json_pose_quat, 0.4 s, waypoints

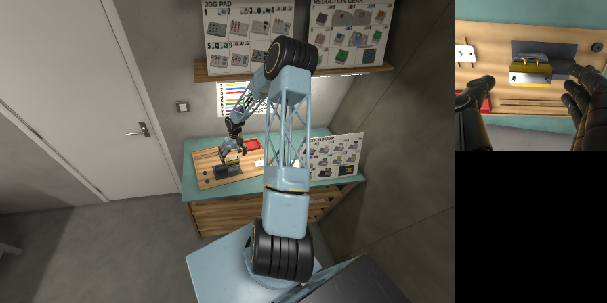R 659 -185 1037, 1 2 -100, 16 99 2, 122, tips 0 -76 177, 30 70 178, 0 69 178, -30 70 178. Camera 10 169 1917, 59 -29 -75, -44 -90 0
{"arm": {"position": [0.659, -0.185, 1.037], "rotation": [0.002, 0.079, 0.997, 0.009], "gripper": 0.122, "thumb": [0.000, -0.076, 0.177], "index": [0.030, 0.070, 0.178], "middle": [0.000, 0.069, 0.178], "ring": [-0.030, 0.070, 0.178]}}

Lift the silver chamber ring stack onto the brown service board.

{"arm": {"position": [0.659, -0.185, 1.006], "gripper": 0.101, "thumb": [0.000, -0.064, 0.176], "index": [0.030, 0.059, 0.178], "middle": [0.000, 0.058, 0.178], "ring": [-0.030, 0.059, 0.178]}}
